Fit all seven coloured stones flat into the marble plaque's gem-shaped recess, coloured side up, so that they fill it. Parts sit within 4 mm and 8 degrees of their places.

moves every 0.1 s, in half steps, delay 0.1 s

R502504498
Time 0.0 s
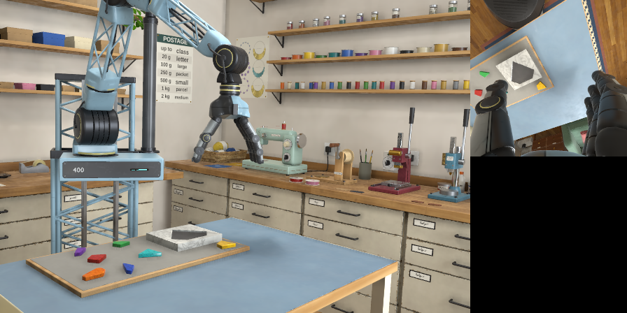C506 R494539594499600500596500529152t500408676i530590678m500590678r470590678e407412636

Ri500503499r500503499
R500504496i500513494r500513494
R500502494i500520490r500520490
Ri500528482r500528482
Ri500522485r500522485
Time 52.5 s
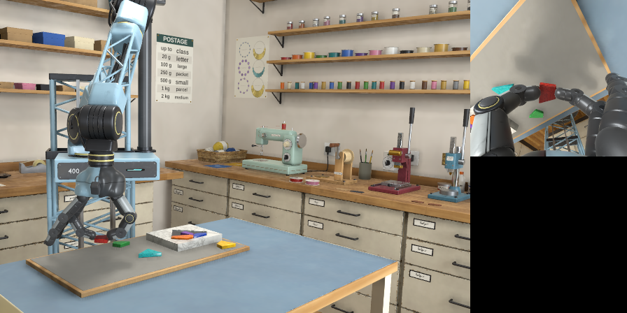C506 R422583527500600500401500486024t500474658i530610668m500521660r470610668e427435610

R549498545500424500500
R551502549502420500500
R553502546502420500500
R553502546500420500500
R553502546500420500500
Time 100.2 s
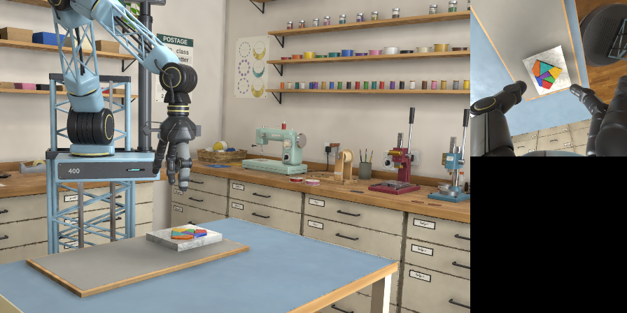C506 R461555572500600499460501592084t500445676i530624657m500553678r470625657e378420611

hold
hold
hold
hold
hold
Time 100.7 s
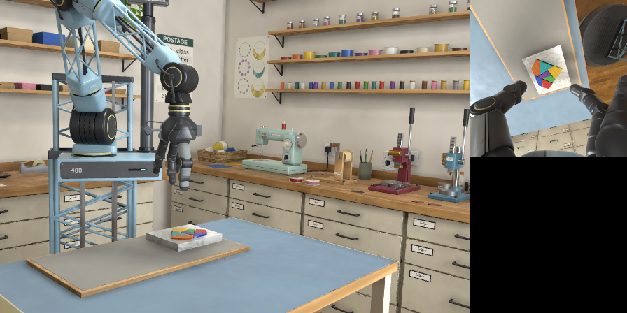C506 R461555573500600499460501592084t500445676i530624657m500553678r470625657e377420611

hold
hold
hold
hold
hold
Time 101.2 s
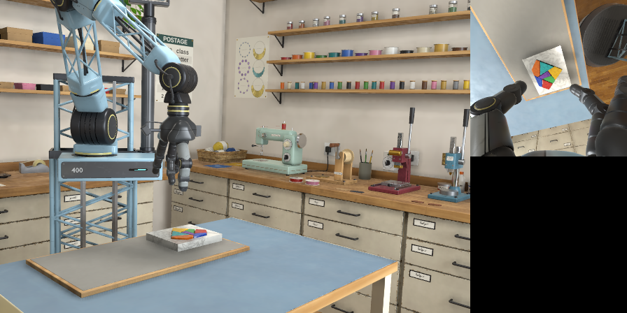C506 R460555572500600500460501592084t500445676i530624657m500553678r470625657e376420610

done
